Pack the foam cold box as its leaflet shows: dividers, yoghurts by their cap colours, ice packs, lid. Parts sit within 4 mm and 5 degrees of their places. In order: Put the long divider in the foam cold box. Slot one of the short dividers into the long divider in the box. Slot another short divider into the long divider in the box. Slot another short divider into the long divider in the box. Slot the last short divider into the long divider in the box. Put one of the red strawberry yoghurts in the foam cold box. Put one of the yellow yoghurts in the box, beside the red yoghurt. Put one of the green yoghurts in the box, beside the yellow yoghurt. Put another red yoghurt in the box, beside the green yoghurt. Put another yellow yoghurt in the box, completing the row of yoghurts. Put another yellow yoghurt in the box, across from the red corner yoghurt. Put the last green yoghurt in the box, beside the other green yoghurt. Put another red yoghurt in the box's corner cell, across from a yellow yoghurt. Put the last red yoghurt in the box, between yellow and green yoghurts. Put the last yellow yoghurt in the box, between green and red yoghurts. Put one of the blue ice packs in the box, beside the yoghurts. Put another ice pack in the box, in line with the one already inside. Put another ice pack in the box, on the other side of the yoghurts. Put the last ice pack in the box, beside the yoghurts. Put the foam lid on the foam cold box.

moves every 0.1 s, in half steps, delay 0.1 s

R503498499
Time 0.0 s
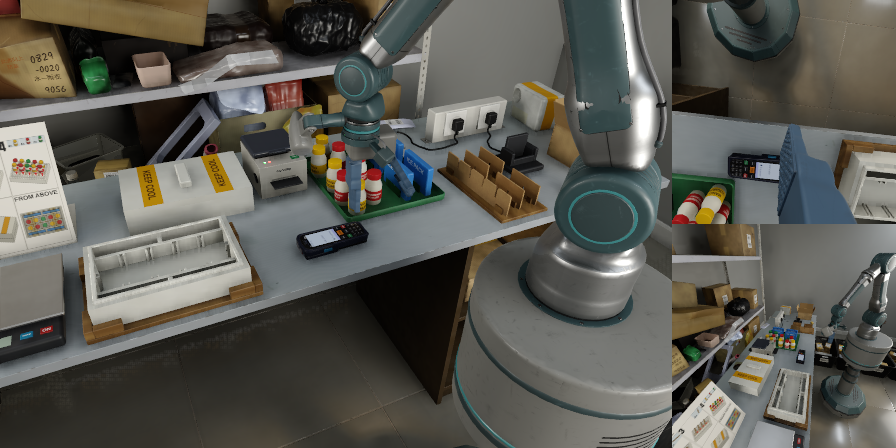C536 R510638450501600500403501476090e564502418

B502502500
B509509500
B518518500
B526526500
B533533500
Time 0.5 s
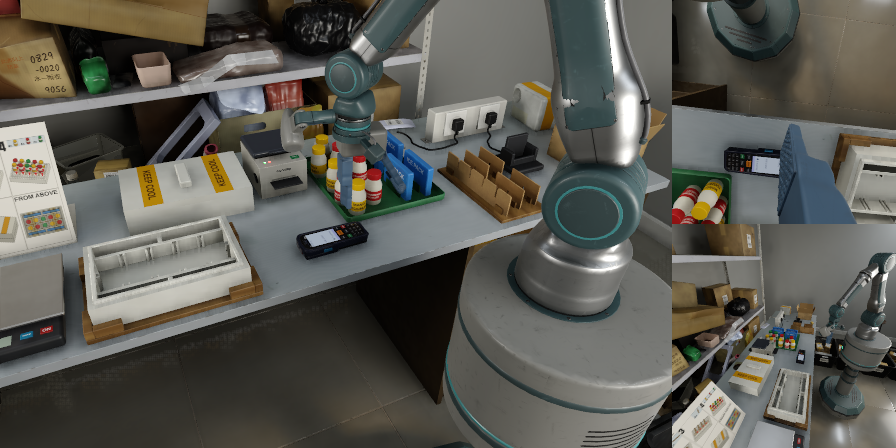C536 R502638455500600500403500476090e556502423

B539539500
B543543500
B545545500
B546546500
B544544500
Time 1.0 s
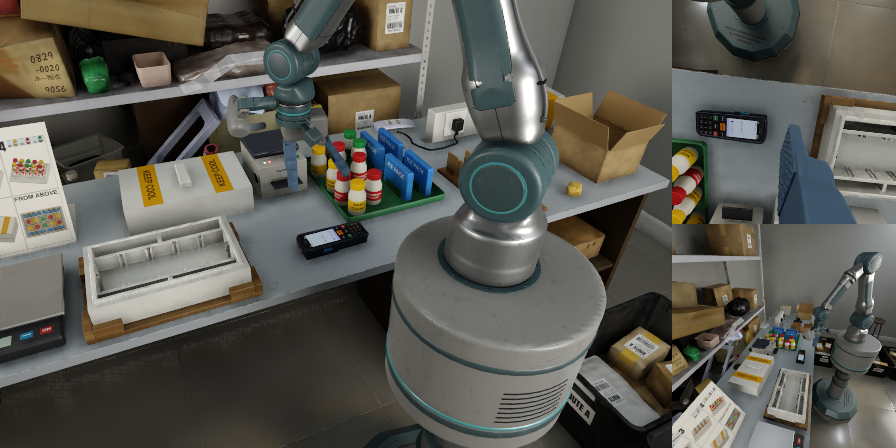C536 R474638472501600499403501476090e528502439

B540540500
R505496496 B535535500
B529528500
B520520500
B511511500
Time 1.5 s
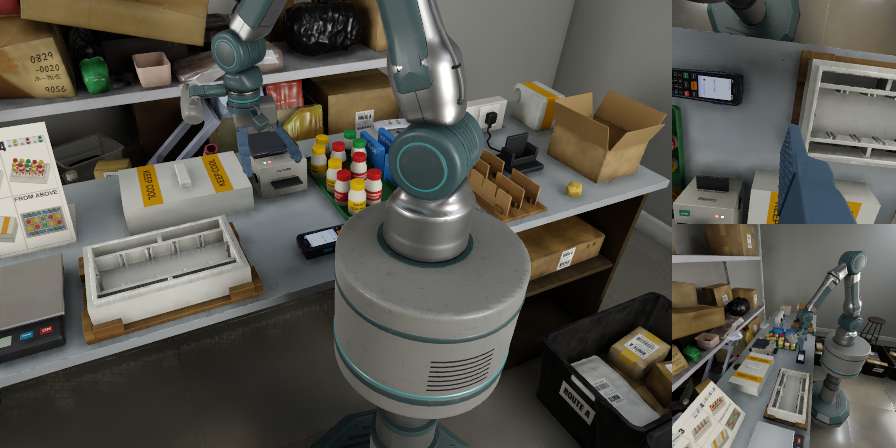C536 R453638485501600499403501476090e508502451

hold
hold
hold
hold
R527502514500500500497
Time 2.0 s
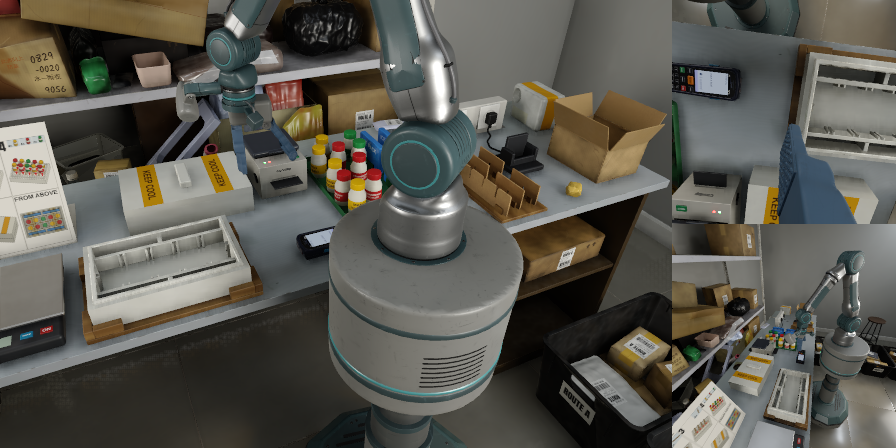C536 R452638485501600499403501476090e506502452

R557506527500498500492
R582508539
R592508546500498500488
R597510549
R597512549503498499495
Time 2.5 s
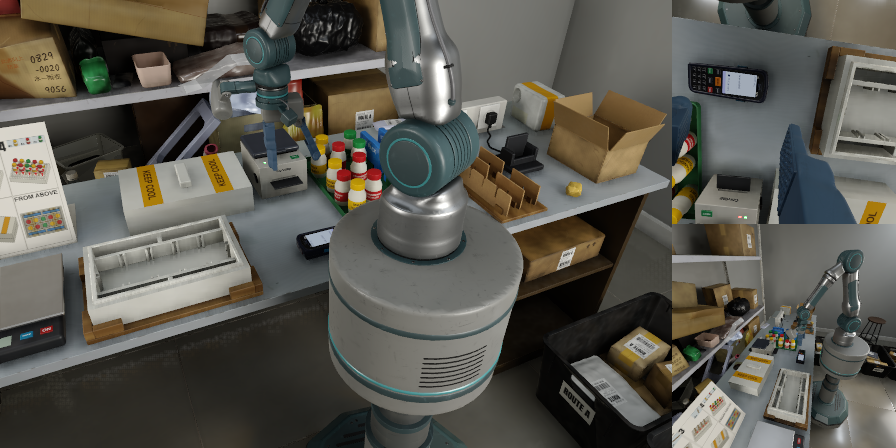C536 R472641496500600498403499474078e514501456

R598512548503496499500
R600510549501496498496
R599510550502496497500
R599512550502496497495
R598512548
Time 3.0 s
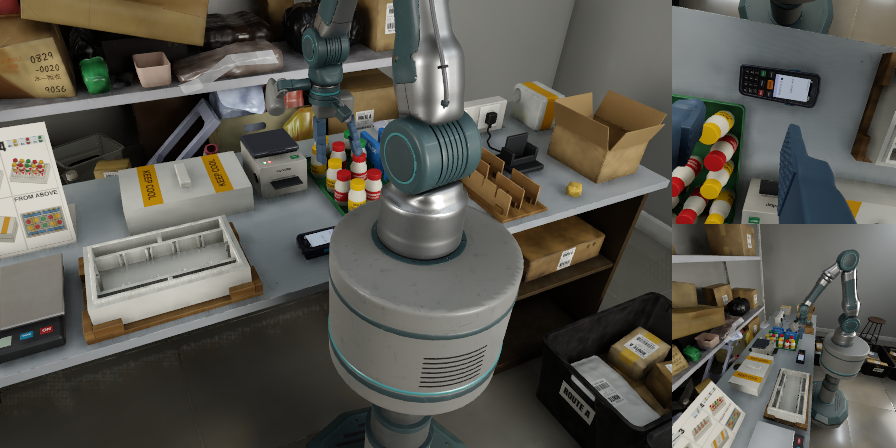C536 R498644509499600499404499471064e523501462

R598510548502498497496
R597510549502496497500
R599510550501496498495
R599512550501496498500
R597512549502496497495
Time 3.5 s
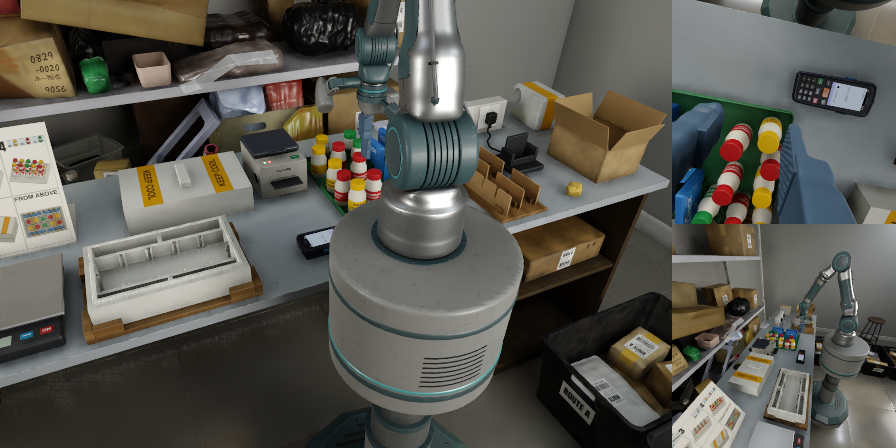C536 R524648522498600499405498468055e532503471

R597510549
R597510549501498496496
R597510549499496497500
R597510549501496498495
R598510548502496497500
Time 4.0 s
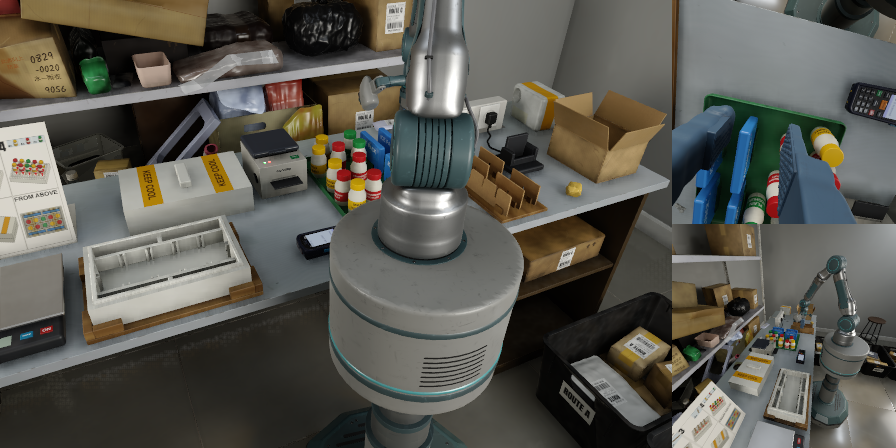C536 R550651536499600499406498465041e544508482

R595512548502496497495
R594514550
R595514548499498497496
R595516548499496497500
R593520549501496498495
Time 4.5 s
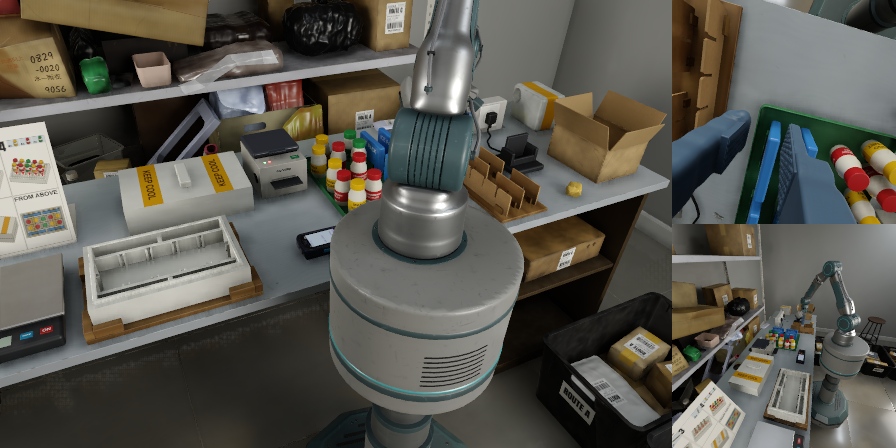C536 R576656549499600499407498462032e557517492

R591526548
R588534545502498497495
R581548541
R568560535501498498500
R540564520501498498500
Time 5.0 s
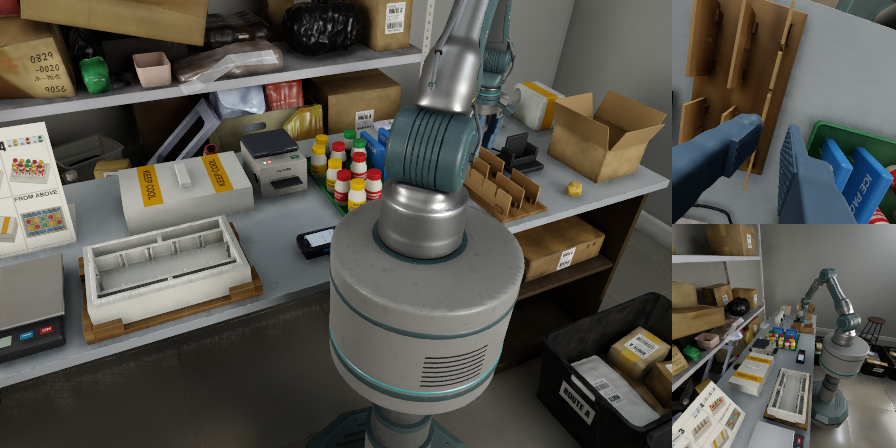C536 R598668560499600499408498461022e571532503

R512556508
R497532501
hold
R499498497
hold
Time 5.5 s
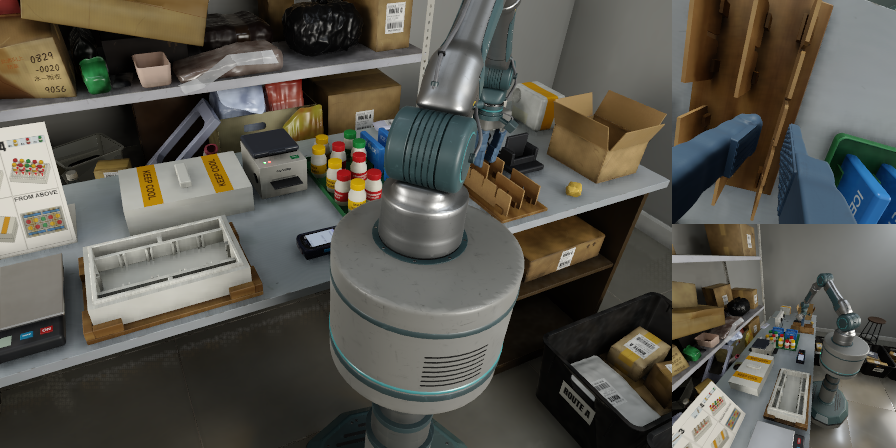C536 R600676562500600499408499460022e573537507

hold
hold
R497496498
R497494498
hold
R498496496
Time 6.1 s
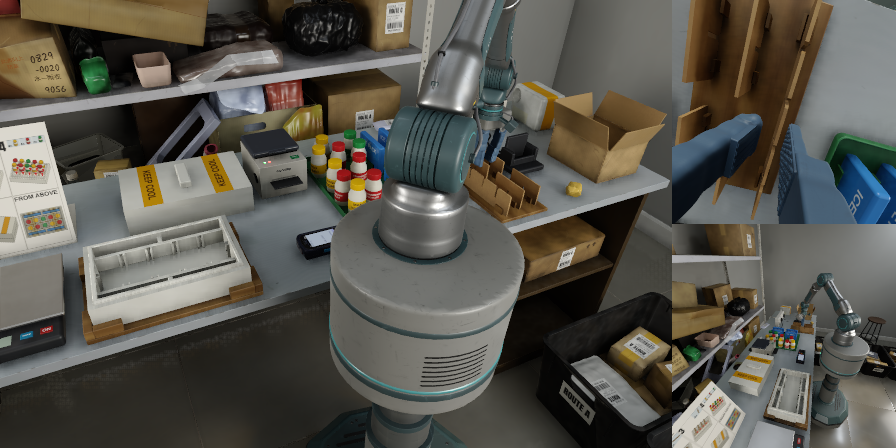C536 R600675561500600499408499460022e573537507

hold
hold
R497508501
R497520501
R497532501
R497536501
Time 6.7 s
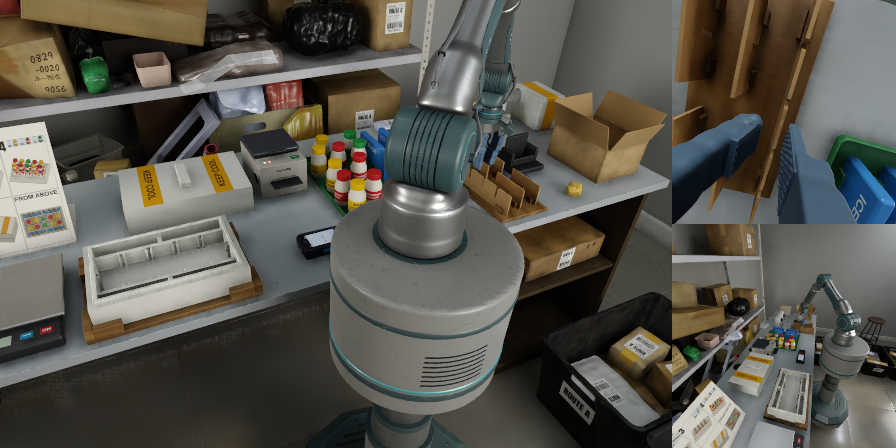C536 R600680562500600499408499460022e574539509

R497540498
R498536496
R499532497
R500524500500500500478
R501512498
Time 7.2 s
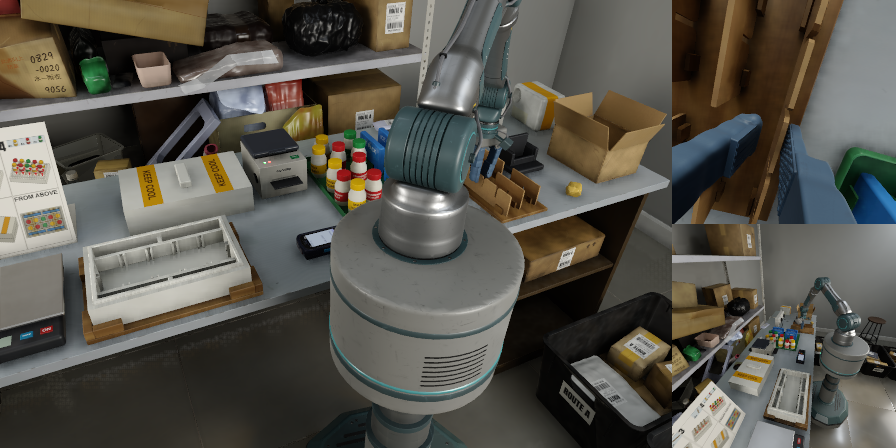C536 R599690562499600499408499460022e576546513

R503500499
hold
hold
hold
hold
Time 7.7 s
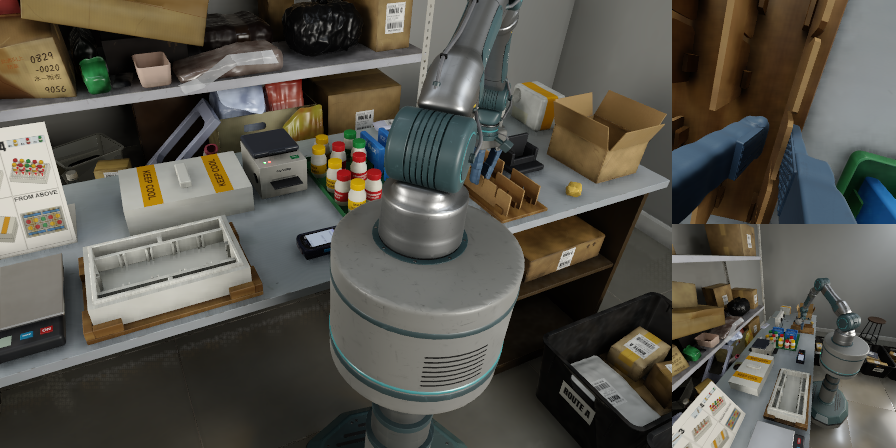C536 R600690562499600499408499460004e576547513

hold
hold
R499476497
R499450497
R495420497
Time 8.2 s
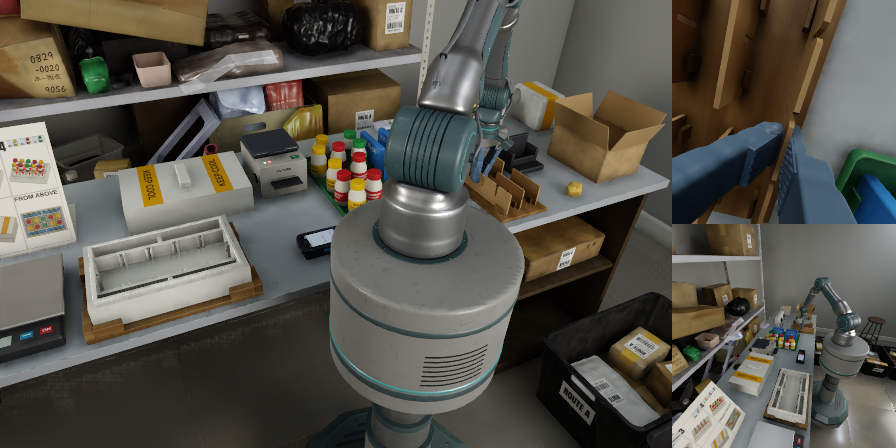C536 R600685562500600499408499460003e575543511

R488404492500498500500
R466404482500492500500
R443418471498484499500
R421442460498482499500
R409464455499482502500
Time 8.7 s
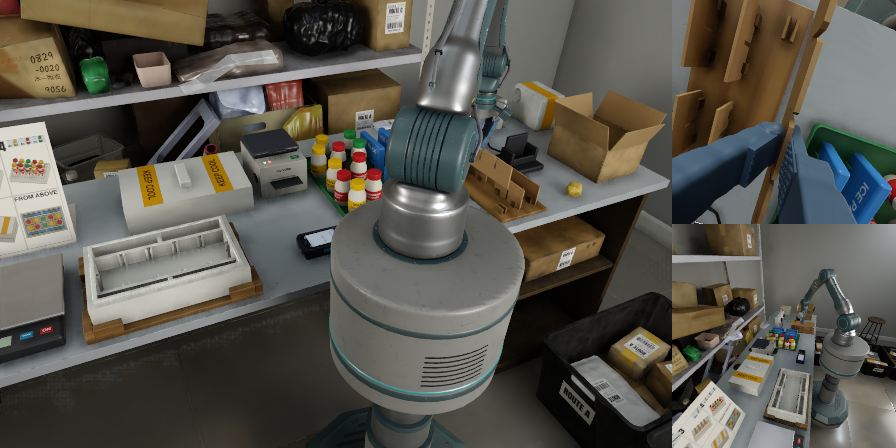C536 R589664557501600500413500451003e565525500

R403482451499480502500
R401492450499478502500
R400498448499478502500
R400498448499478502500
R400498448499476502500
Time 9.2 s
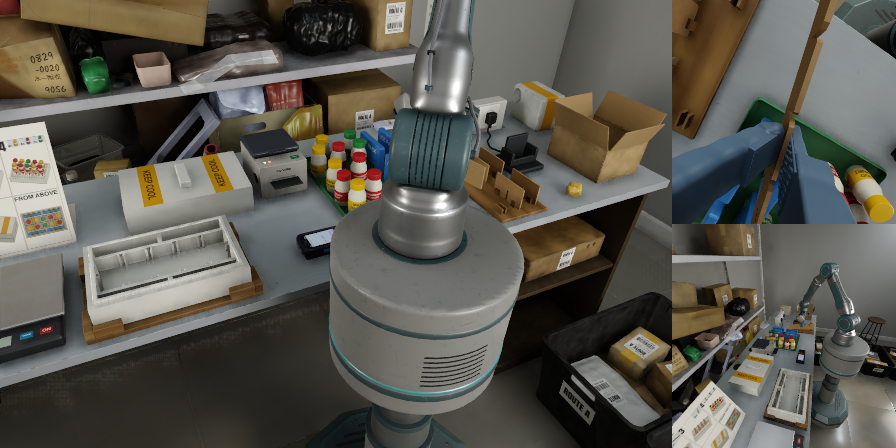C536 R563662544501600499424500435003e551516494

R398498450499476502500
R400500451499476502500
R398500450499474502500
R398498450501474503500
R400498448501474503500
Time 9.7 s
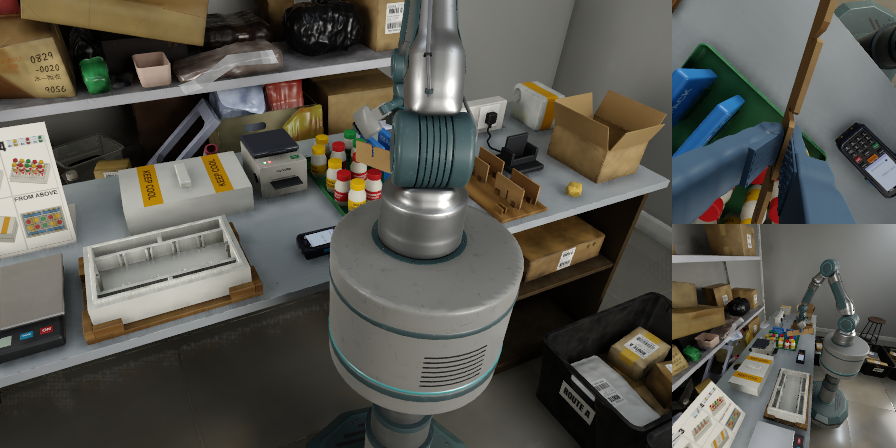C536 R536662531501600499441500419003e536512488

R400498448499474502500
R398498450499474502500
R398498450499474502500
R398498450498474503500
R400500448498472503500
